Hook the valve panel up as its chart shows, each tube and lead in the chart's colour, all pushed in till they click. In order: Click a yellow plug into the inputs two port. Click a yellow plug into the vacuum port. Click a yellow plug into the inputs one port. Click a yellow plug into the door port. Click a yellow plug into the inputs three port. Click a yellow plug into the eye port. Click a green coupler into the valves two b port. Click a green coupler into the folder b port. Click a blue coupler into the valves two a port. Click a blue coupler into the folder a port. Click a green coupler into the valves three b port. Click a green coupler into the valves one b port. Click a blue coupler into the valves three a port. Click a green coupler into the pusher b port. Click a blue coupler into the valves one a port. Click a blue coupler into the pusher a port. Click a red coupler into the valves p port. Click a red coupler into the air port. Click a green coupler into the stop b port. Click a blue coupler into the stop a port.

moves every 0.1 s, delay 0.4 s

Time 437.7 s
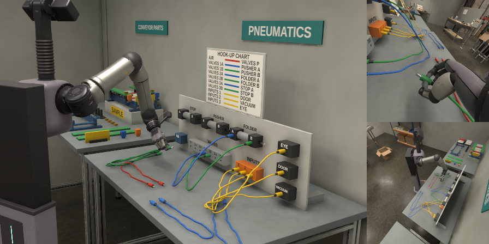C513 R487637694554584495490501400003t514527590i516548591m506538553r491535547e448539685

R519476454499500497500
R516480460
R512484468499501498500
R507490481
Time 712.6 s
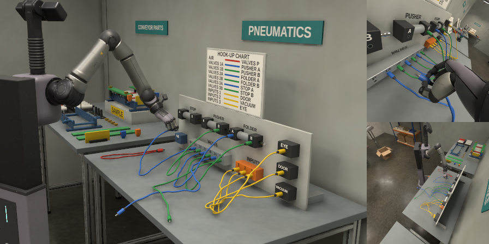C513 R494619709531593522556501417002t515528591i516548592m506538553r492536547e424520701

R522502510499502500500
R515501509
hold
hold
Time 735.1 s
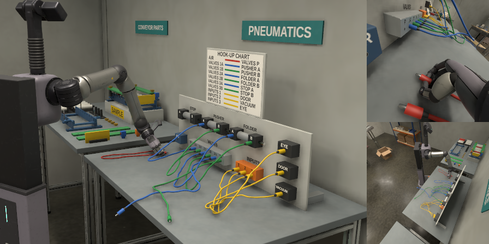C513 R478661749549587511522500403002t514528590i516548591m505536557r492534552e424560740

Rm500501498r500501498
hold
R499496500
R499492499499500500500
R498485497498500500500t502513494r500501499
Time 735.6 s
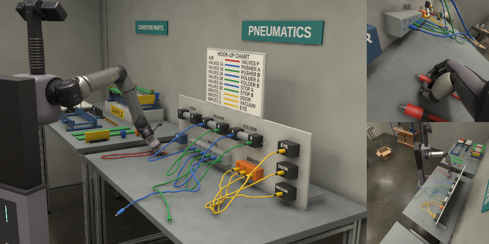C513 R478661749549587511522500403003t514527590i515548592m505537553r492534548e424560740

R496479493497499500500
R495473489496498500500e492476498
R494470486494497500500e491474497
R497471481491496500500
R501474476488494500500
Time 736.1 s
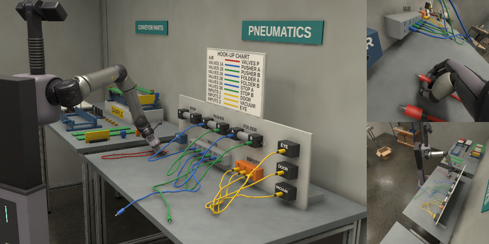C513 R478658748549587510522499403003t514527590i515548592m505537553r492535547e424557740

R508480469485493499500
R514485465483491499500
R521492463482491498500
R526497465482491498500
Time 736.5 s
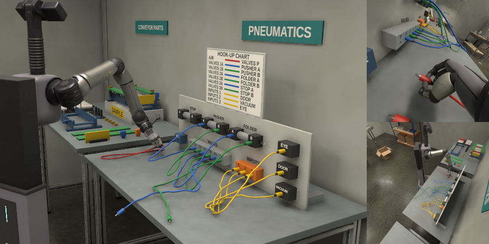C513 R477648742548588504527490404003t514527590i515548592m505537553r492536547e421548738

R530504473484492498500
R532508484487494498500
R532508497492496498500
R528507506
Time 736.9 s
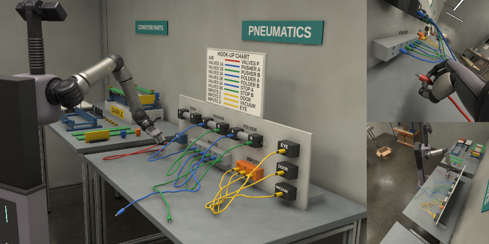C513 R482644731549587494536473411003t514527590i515548592m505537553r492536547e422548738

R521503509498499499500r500501500
R513501508t502515493i503485491
R506499505t503517491i504483489
R502499502t502513494i503487492
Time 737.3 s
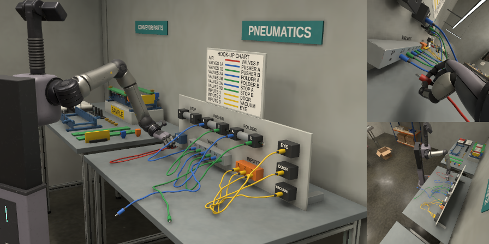C513 R493647726551584485541460418003t514527590i515548592m505537553r492536547e426556738

Ri502488493
hold
hold
hold
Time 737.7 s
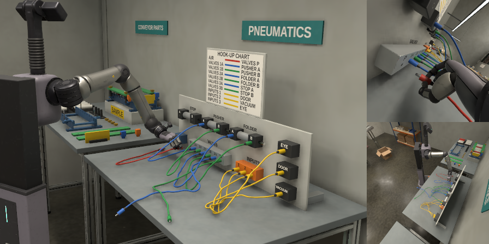C513 R498648728552584484541459419003t514527590i515547592m505537553r492536547e428559737

hold
hold
hold
hold
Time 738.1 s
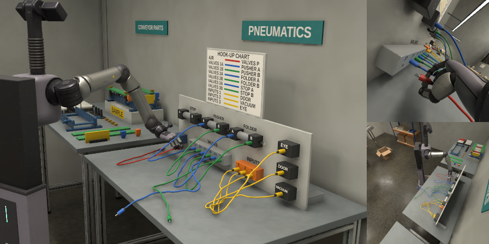C513 R498648728552584484541459419003t514527590i517547592m505537553r492536547e428559737

hold
hold
hold
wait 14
Rt504513494i501488492
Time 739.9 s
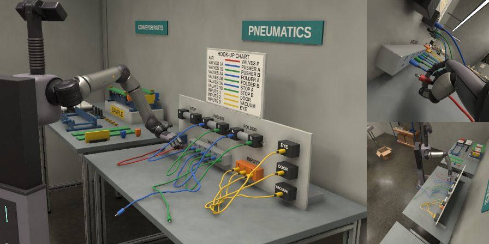C513 R498648728552584484541459419003t514527590i517547592m505537553r492536547e428559737

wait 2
R500499500
R502499501500501500500
R504499502500502500500
R505498503
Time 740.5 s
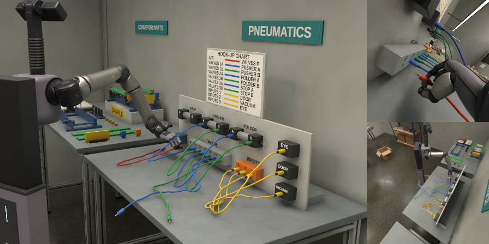C513 R498648728552584484541459419003t516527590i515547592m505537553r492536547e428559737

R505498503501502499500
R505498503501502499500t500513494
R504498503501503499500
R505498503
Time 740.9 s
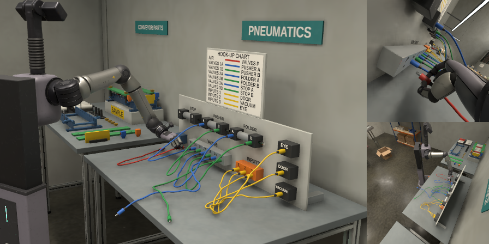C513 R500648729552584483540459418003t517527590i515547592m505537553r492536547e429560737

R505499503500502500500
R505499503500502500500
R504499503500502499500
R504498503
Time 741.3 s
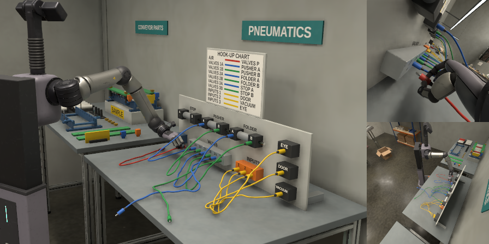C513 R502647730552584483537460416003t516527590i515547592m505537553r492536547e430561736

R505498503
R505499502500500500500
R505499503
R504499503
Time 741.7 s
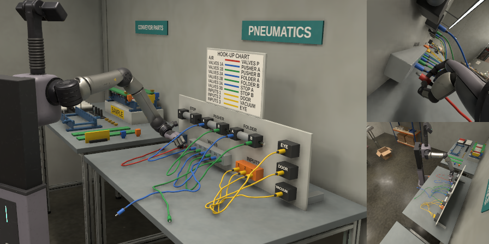C513 R504647731552583481535459416003t516527590i515547592m505537553r492536547e431563735

R504498503
R504499502
R504499503t500514493i503487491
R505499504t501516492i503485490
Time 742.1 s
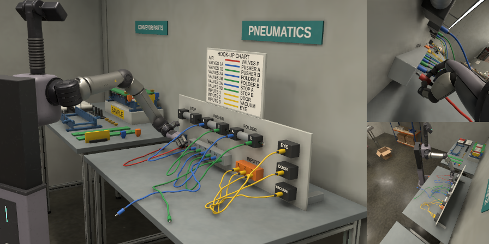C513 R506647732552583481535459416003t516527590i515547592m505537553r492536547e432565735

R500500501t502518490i504483488
R499500501t504520489i505481486
hold
hold
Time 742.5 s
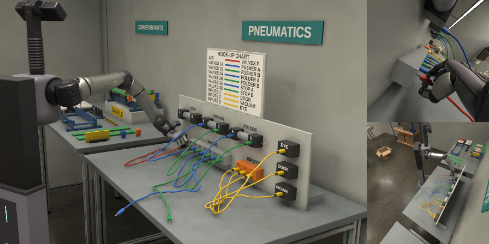C513 R506647732552583481535459416003t514528590i515548592m505537553r492536547e432566734

hold
hold
R499499501t504520488i505480485
R495499499t504523486i505478483
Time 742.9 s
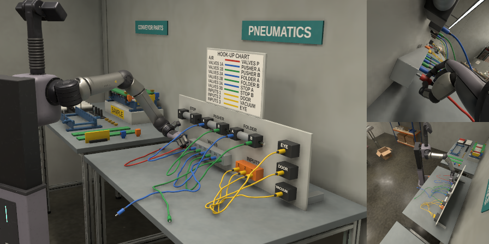C513 R506648732552583481535459416002t514528590i515547592m505537553r492536547e432566735

R491498496t504524485i506478482
R485498492t503522486i505479483
R483497490t503518490i504482488m500501499r500500499
Rt502514493i503486491
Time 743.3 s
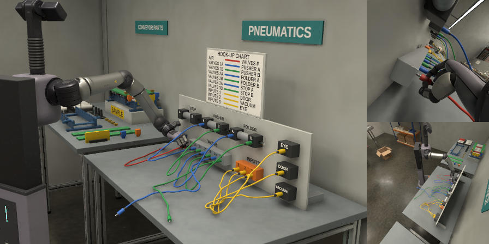C513 R506648732552583481535459416002t514528590i515547592m505537553r492536547e432565735

R495498497t502512495i503488493
R501499501
R504500503
hold
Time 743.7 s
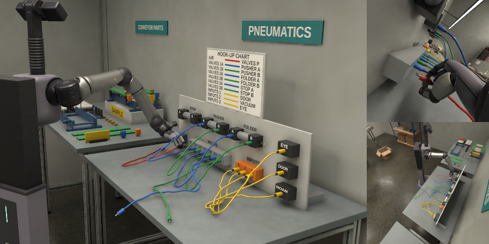C513 R501647729552583482535459416003t514528590i515547592m505538552r492536546e430561735

hold
hold
R499498500
hold
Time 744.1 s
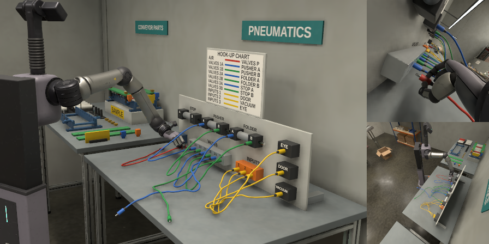C513 R503647730552583481535459416003t514527591i515547592m505538552r492536546e431562735

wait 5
R500500500499499501500
R502501501499497501500
R503501503499496501500
R504500503
R504499503
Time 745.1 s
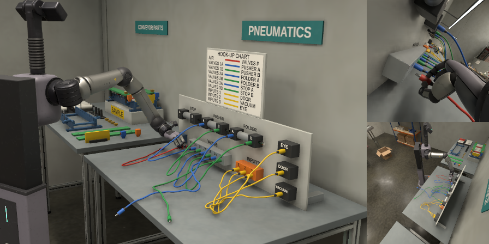C513 R503647730552584481535459416003t514527591i515547592m505538552r492536546e431562735

R505499503
R505499503
R505499503
R504499503
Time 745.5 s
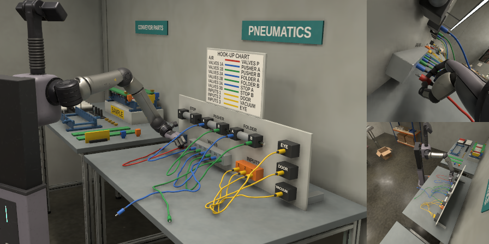C513 R504648731551584482539459417003t514527591i515547592m505538552r492536546e431563735

R503499503
R504499503t502514493i503487492m500499501r500500501
R505499504t503516491i503485490
R500500501t504519490i504483488
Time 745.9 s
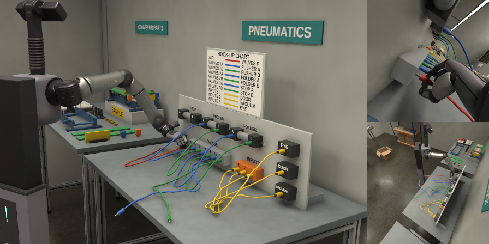C513 R506648732551584482539459417003t514527591i515547592m505538552r492536546e432565734

R499499501t505519489i504482487
hold
hold
hold
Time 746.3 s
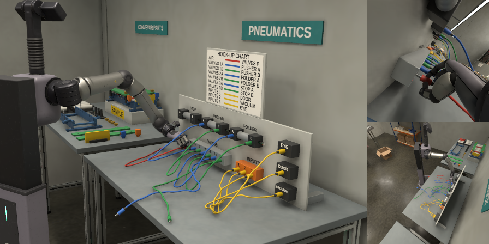C513 R507648732551584482538459417002t512528590i516547592m505538553r492536547e432566734

hold
Rt504520489i504481486
R499499501t505523485i505478482
R496499499t505524484
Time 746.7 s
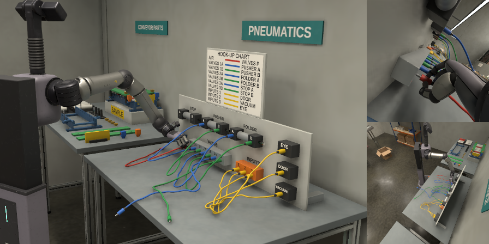C513 R506648732551584482539459417002t513528590i516547592m505537553r492536547e432565734

R491498496
R486498492t505522486i505479483
R483497490500500501500t504518490i504482487m500501499r500500499
R487498493t503514493i503486491
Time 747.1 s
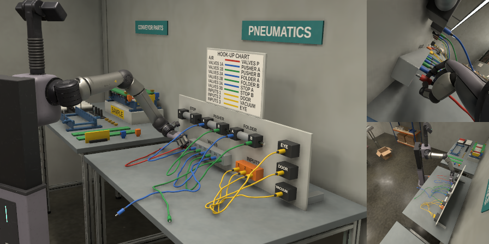C513 R506648732551584482539459417002t513528590i516547592m505537553r492536547e432565734

R494498497t502512495i502488493
R501499501500500500500
R505499503t502512494
hold
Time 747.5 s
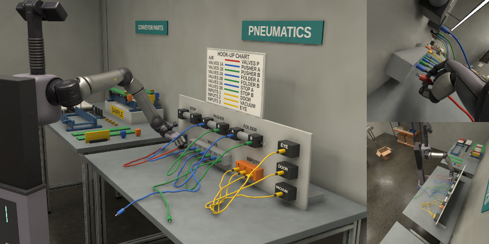C513 R502648730551584483539459418002t514528590i515547592m505538552r492536546e431561735

hold
hold
hold
hold
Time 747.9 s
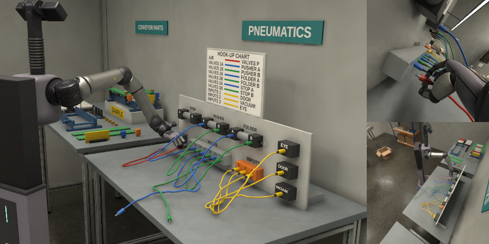C513 R503648730551584483539459417003t514527591i517547592m505538552r492536546e431562735

hold
R500499501
R501499502500501500500
R502499503500503500500
R503499503500504499500
R503498503t504513494i501488492m500499501r500500501
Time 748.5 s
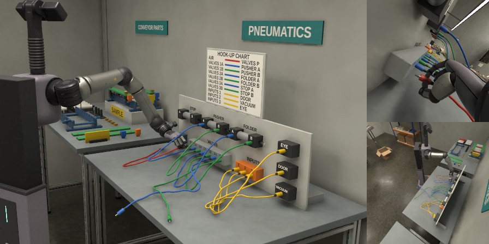C513 R503648730551584483539459418003t514527590i517547592m505538552r492536546e431562735

R503499503501503499500
R501499502
hold
hold
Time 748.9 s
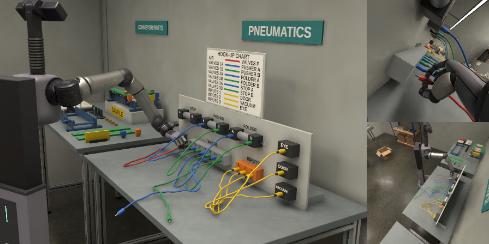C513 R504647731551584481536459416003t514527590i516547592m505538552r492536546e432564734

hold
hold
hold
R499499500499498501500
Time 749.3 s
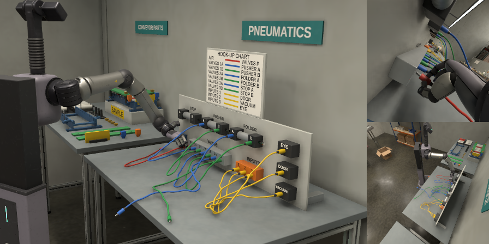C513 R505648732551584481535460415003t516527591i515547592m505537553r492536547e432565734

R499499500499496501500
R499499501499494502500t500513494
R498500501499494502500
hold
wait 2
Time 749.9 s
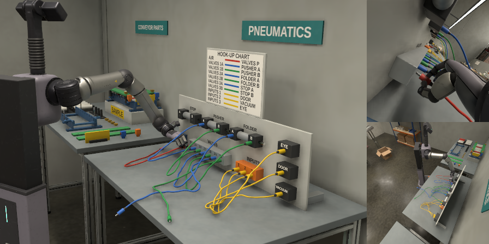C513 R505648732550584481537459417003t516527591i515547592m505537553r492536547e432564734

hold
hold
hold
R501498501
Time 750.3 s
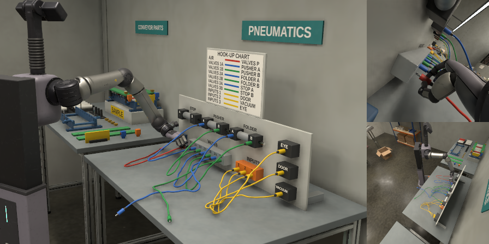C513 R505648732550585483542459419003t515527591i515547592m505537553r492536547e432563734

R503498502
R504499502
R503499502
R503499501
R504498501
R504498501t502515492i503486490
R504498502t503517491i504484489
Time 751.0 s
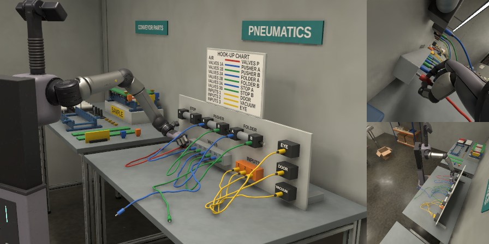C513 R506648733550585483541459419003t515527591i515547592m505537553r492536547e432564734

Rt503520489i504482487
Rt504521487i505480485
Rt505523486i506479483
Rt505524485i505478482
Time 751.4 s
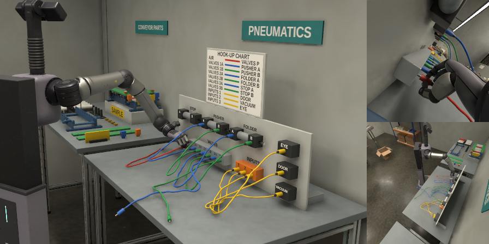C513 R507648733549585483541459419003t514527590i515547592m505537553r492536547e433565734

hold
R501499502
R502500505
R503500508
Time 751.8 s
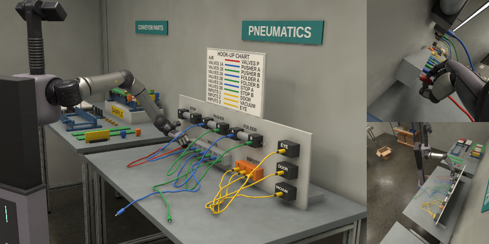C513 R508648733550585483541459419002t513528590i515547592m505537553r492536547e433565733

R505501510
R507501511
R507501512
R508501513
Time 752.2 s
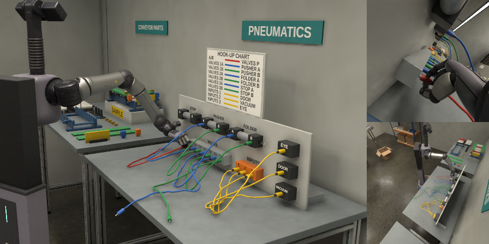C513 R508648733550585483541459418002t513529590i516548592m505537553r492536547e433566733

R505502511
R505502511
R504502511
hold
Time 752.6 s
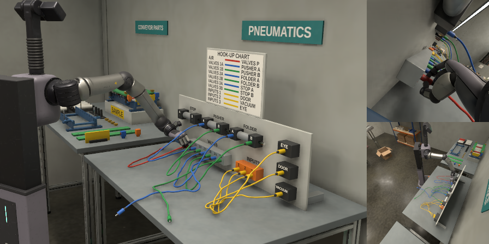C513 R509648735550585482541459418001t513529589i515548592m505537553r492536547e434568733

hold
Rt504516490i504480487
R503501509t502506498i502492497
R502501507t500499500i500499500
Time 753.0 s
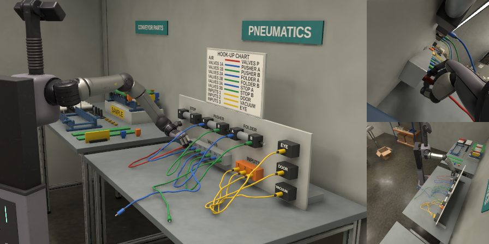C513 R509648735550585482540459418000t512531589i515550592m505537553r492536547e434569733

R500500504t501497500i500500499
R498499501t500495501i499500499
R494498497t500495500i500501498
R491496496t500491502i499506498m500499504r500499504
R488494495t502493502i500507498m500498506r500498505
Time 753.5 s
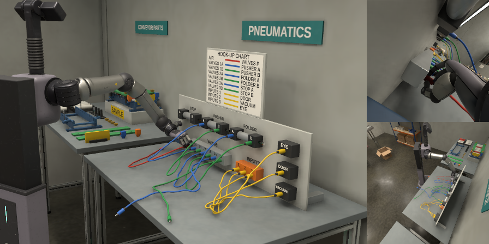C513 R510648736550585483541459418003t512530589i515554594m505537553r492536547e434568733

R485491494t502495501i500505499m500499506r500498506
R481488493i500501500m500500505r500499504e490478505
R475483494i500499500m500501504r500499503
R470478496501499500500
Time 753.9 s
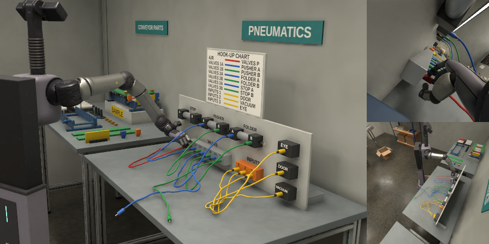C513 R508648735550585483542459419014t512521590i514559591m505536556r492535550e433565734

R466478501503496500500i500499500r500500501
R465480508506493501500r500500501
R465487519509489502500
R466492529511486503500
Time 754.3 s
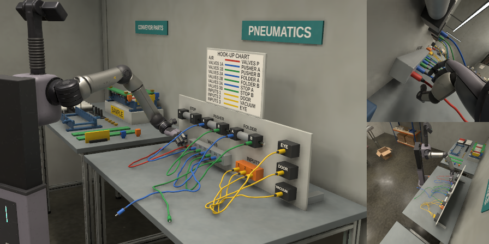C513 R500643733550585484542460419016t514520590i514560591m505536562r492534555e429557735

R466496536513483504500
R466498540514482505500
R466500541514482506500
R467502540513482507500e481487504
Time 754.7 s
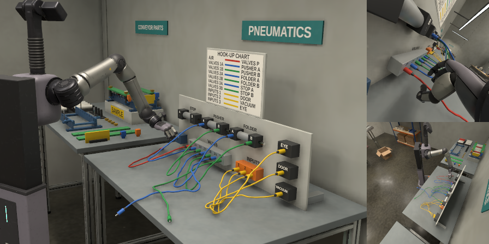C513 R489638739550587497552468421016t514520590i514559591m505537562r492534555e422545736

R469506538512482507500e484493505
R472511535512483507500
R478519527510486506500
R485525519508489505500
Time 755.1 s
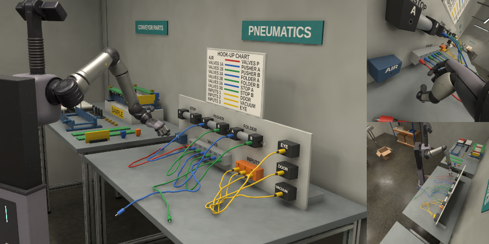C513 R476638755540588524571486431016t514520590i514559591m505537562r492534556e415539737

R491526510505493503500
R496521505503496502500
R498513501
hold
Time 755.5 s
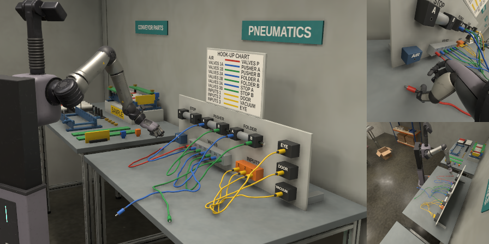C513 R469644764530587538581497442016t514520590i514559591m505537562r492534556e413540739

hold
hold
R502502500500499500500
R506505501500497500500
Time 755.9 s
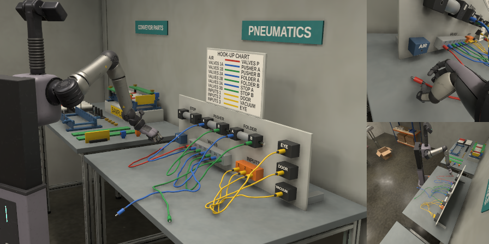C513 R468649766527587542583500445016t514520590i514559591m505537562r492534556e415544741

R511511503500495500500
R514515504500494500500
R513518503500494499500
R510517502
R505516501500497499500
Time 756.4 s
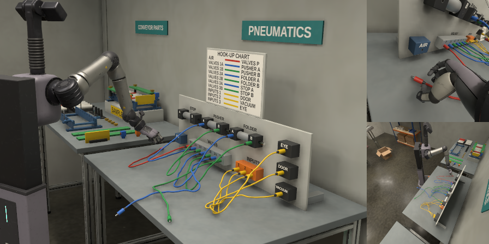C513 R470651766526587542585500447016t514520590i514559591m505537562r492534556e417546741

R501514501500499500500
R499511500
R499507500
R499504500
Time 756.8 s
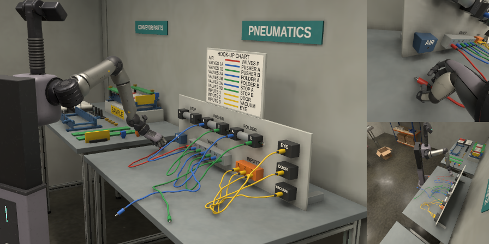C513 R474657767524587543588500452016t514520590i514559591m505537562r492534556e421552741

hold
hold
Rt501504500i500496500
Rt501505500i500495500
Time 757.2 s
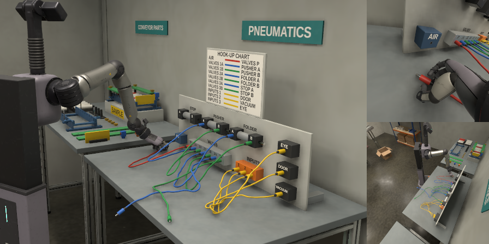C513 R474661767524587544588500452016t514520590i514559591m505537562r492534555e421555741

hold
Ri500495500
Ri500495500
Rt500501500i501495500
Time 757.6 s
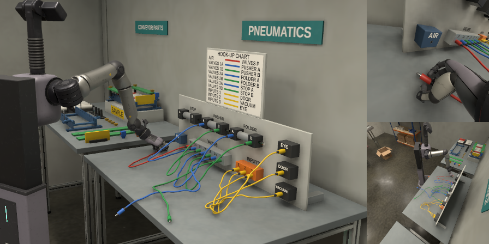C513 R474661767524587544588500452012t514522590i514556591m505537562r492534555e421555741

Rt500502500i501495500
Rt500503500i500501500
Rt500499500i500499500
Rt501508496i502491495m500500499r500500499
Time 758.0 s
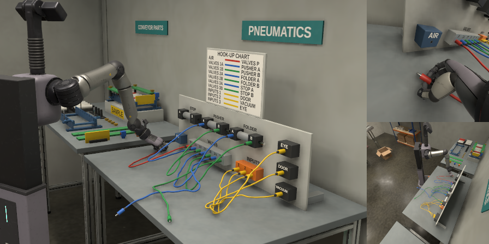C513 R474661767524587544588500452007t515525590i515552592m506537561r492534555e421555741

Rt502517490i504482488m500500497r500500497
Rt503523485i505478483
Rt503523486i504479485m500500497
Rm500500497r500500498
